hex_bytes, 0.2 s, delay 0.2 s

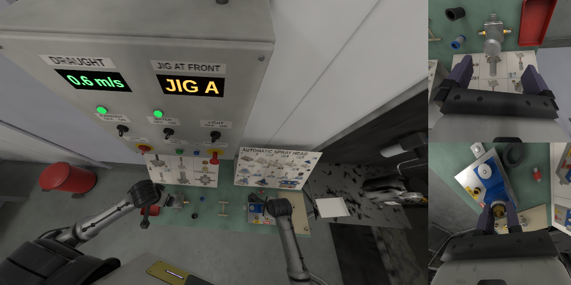R 275 833 16, 0 100 0, 37 0 93, 25. L -239 694 56, 0 100 0, -95 0 32, 94. Base. Camera 939, 0 90 44, 100 0 0

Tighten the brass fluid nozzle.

7FF8078058007FF2DBBB7800800800800800800000800800800
